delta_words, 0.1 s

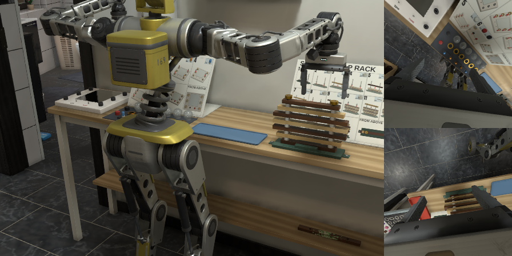R 387 401 1297, 1 100 0, -87 0 49, 110. L -318 356 1921, 0 100 0, 100 0 -2, 110. Base. Camera 670, -1 36 93, 100 4 0

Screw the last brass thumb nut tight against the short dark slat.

R left 1 near 3 tipaway 0 L right 0 B500500500
